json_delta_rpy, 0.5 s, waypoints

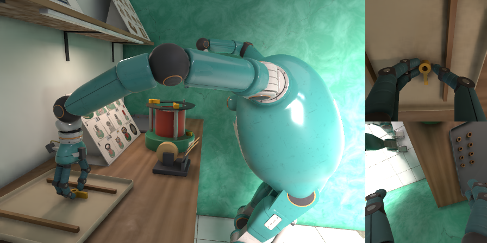R 400 -294 257, -1 0 -100, 100 -7 -1, 126, tips 0 -86 139, 12 85 140, -12 84 140. L 522 534 25, 1 1 -100, 2 -100 -1, 24, tips 0 21 146, 12 -20 147, -12 -20 147. Base. Camera 32 993 386, 33 -91 -24, -94 -35 4

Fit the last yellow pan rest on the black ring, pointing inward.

{"right": {"position": {"x": -0.2, "y": 0.0, "z": -0.2}, "thumb": {"thumb_x": 0.0, "thumb_y": 0.1, "thumb_z": 0.0}, "index": {"index_x": 0.0, "index_y": 0.2, "index_z": -0.1}, "middle": {"middle_x": 0.0, "middle_y": 0.1, "middle_z": -0.1}}, "left": {"position": {"x": -0.1, "y": 0.2, "z": 0.0}, "rotation": {"roll": 0.0, "pitch": 0.0, "yaw": 0.5}, "grip": 0.01, "thumb": {"thumb_x": 0.0, "thumb_y": -9.1, "thumb_z": -2.7}, "index": {"index_x": 0.0, "index_y": 8.4, "index_z": -2.3}, "middle": {"middle_x": 0.0, "middle_y": 8.7, "middle_z": -2.3}}, "base": {"forward": 0.1, "left": -0.3, "turn_left": 0.0}}
